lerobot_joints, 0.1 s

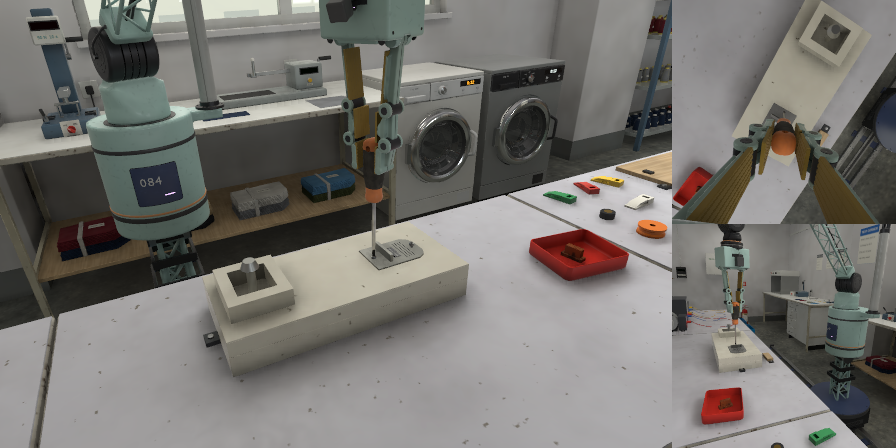R joints -19 43 79 0 58 87, 881 291 247, 0 0 -100, -93 -37 0, 31. Torso joints 146. Camera 1455 -29 461, -82 36 -45, 43 90 -5
{"j1.pos": -18.9, "j2.pos": 43.3, "j3.pos": 78.7, "j4.pos": -0.1, "j5.pos": 58.3, "j6.pos": 86.9, "grip.pos": 18, "t1.pos": 146.4}

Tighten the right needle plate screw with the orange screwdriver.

{"j1.pos": -18.8, "j2.pos": 43.4, "j3.pos": 78.7, "j4.pos": 0.1, "j5.pos": 58.2, "j6.pos": 107.3, "grip.pos": 0, "t1.pos": 146.3}
